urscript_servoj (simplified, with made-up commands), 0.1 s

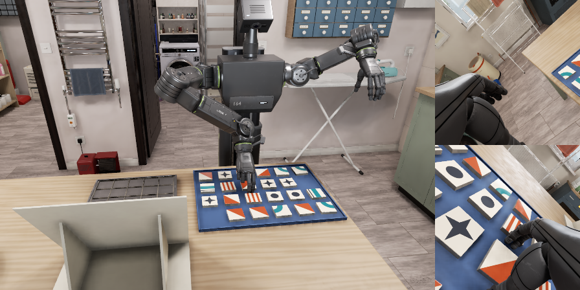R joints 102 27 -128 122 41 -67 114, 466 -77 878, 0 0 -100, 100 -2 0, 67, tips 13 -1 105, 20 79 105, 5 79 105, -8 34 56, -18 32 50. L joints 9 112 18 124 100 -70 41, 417 324 1187, 0 0 -100, -100 -1 0, 81, tips 13 10 103, 18 -89 104, 3 -90 105, -11 -90 102, -24 -88 86. Torso joints 717. Base. Camera 1355 -296 1475, -89 11 -44, 12 99 0
right: servoj([1.7783, 0.4793, -2.2329, 2.1239, 0.7088, -1.1640, 1.9944])
right: rq_move(43)
right: set_thumb([0.013, -0.001, 0.105])
right: set_index([0.020, 0.079, 0.105])
right: set_middle([0.005, 0.079, 0.105])
right: set_ring([-0.008, 0.034, 0.056])
right: set_little([-0.018, 0.032, 0.050])
left: servoj([0.1637, 1.9597, 0.3069, 2.1557, 1.7503, -1.2188, 0.7117])
left: rq_move(0)
left: set_thumb([0.013, 0.010, 0.103])
left: set_index([0.018, -0.089, 0.104])
left: set_middle([0.003, -0.090, 0.105])
left: set_ring([-0.011, -0.090, 0.102])
left: set_little([-0.024, -0.088, 0.086])
set_torso([0.717])
set_base([0.000, 0.000, 0.0000])

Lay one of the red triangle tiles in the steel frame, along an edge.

right: servoj([1.7818, 0.4855, -2.2351, 2.1194, 0.7210, -1.1459, 1.9756])
right: rq_move(95)
right: set_thumb([0.013, 0.009, 0.105])
right: set_index([0.020, 0.068, 0.105])
right: set_middle([0.005, 0.068, 0.105])
set_base([0.000, 0.000, -0.0001])
